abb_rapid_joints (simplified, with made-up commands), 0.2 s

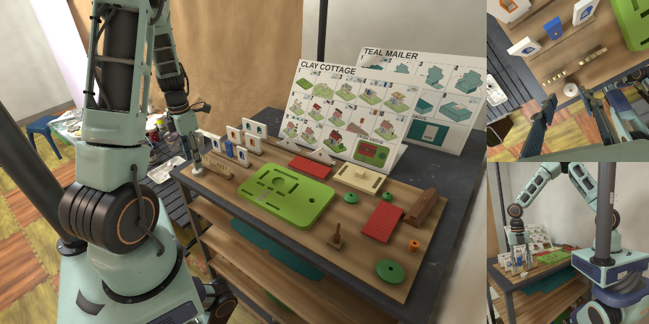R joints -38 31 29 114 -22 40 74, 239 388 73, 0 0 -100, 12 -99 0, 54. Torso joints 309. Base. Camera 113 -364 598, 30 74 -61, 89 -45 -11
MoveAbsJ [-37.9,30.7,28.9,114.3,-22.5,40.3,73.8], v10, fine, tool0;
g_MoveTo 53.7;
Set_torso [309.2];
Set_base [0.0,0.0,0.0];

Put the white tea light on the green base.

MoveAbsJ [-37.4,30.6,28.6,115.5,-22.7,39.0,73.6], v30, fine, tool0;
Set_base [-0.1,0.1,0.0];
